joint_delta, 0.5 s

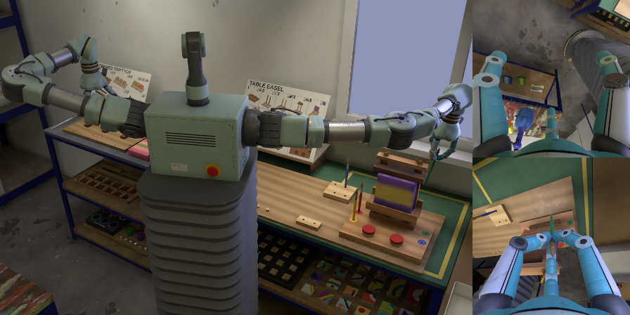R joints 68 85 -55 49 -134 120 -101, 328 -748 311, 10 9 -99, -91 -40 -13, 3, tips 0 -8 146, 9 5 146, -8 5 147. L joints 38 113 -19 126 -102 117 -75, 243 459 441, 0 0 -100, 48 -88 0, 142, tips 0 82 147, 71 -41 147, -71 -41 147. Torso joints 469. Base. Camera -1173 -397 1131, 84 20 -50, 22 -98 -3

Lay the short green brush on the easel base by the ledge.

R329621283532999158629497t500510495i486493492m514494492 L497499502499499500500500 B500500500
